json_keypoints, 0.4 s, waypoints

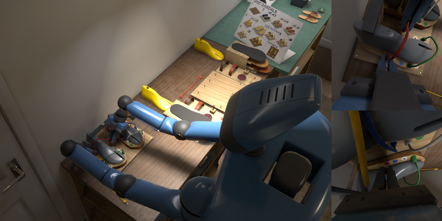R 717 19 901, 4 53 -85, -100 3 -3, 11. L 742 138 898, 7 -53 -84, -99 -12 -1, 11. Base. Camera -119 680 2285, 40 -54 -75, -80 -60 0
{"right": {"points": [712.2, -44.8, 1002.8, 732.1, 18.0, 901.4, 701.5, 19.0, 900.6]}, "left": {"points": [734.1, 201.5, 999.2, 727.3, 135.8, 897.8, 757.6, 139.4, 898.1]}, "base": [0.0, 0.0, 0.000]}

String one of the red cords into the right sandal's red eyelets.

{"right": {"points": [710.9, -37.7, 997.2, 725.9, 24.9, 895.5, 705.9, 25.6, 894.9]}, "left": {"points": [734.3, 197.0, 992.5, 732.7, 131.9, 891.2, 752.6, 134.3, 891.3]}, "base": [0.0, 0.1, 0.000]}
